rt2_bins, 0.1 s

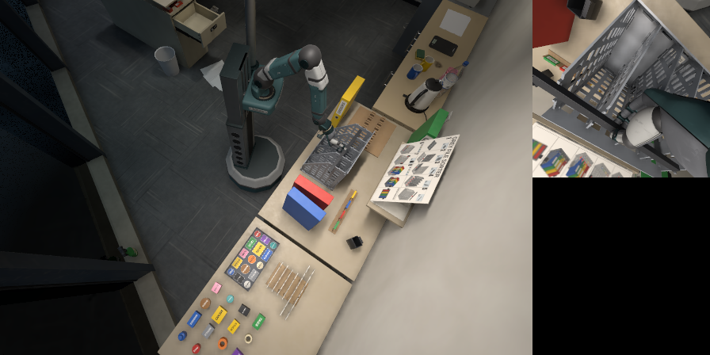R 593 -198 1057, 91 -41 -1, 5 12 -99, 6, tips 15 36 124, 21 56 125, 5 59 125. Base. Camera 297 -955 2286, -7 36 -93, 97 26 3

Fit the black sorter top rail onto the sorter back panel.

0 128 128 134 128 128 128 255 128 128 128 128 128 128 128 128 128 128 128 128
